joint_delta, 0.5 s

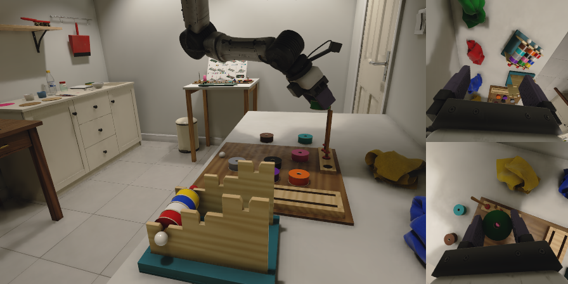R joints -45 19 -60 126 7 -69 111, -107 54 200, -32 56 -77, 87 49 0, 50. L joints 56 15 -41 79 45 -115 39, 606 135 401, 0 0 -100, 0 -100 0, 94. Torso joints 587. Base. Camera 654 6 356, -88 -31 -35, -32 95 -6

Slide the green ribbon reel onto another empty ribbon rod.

R491459483439466528499497
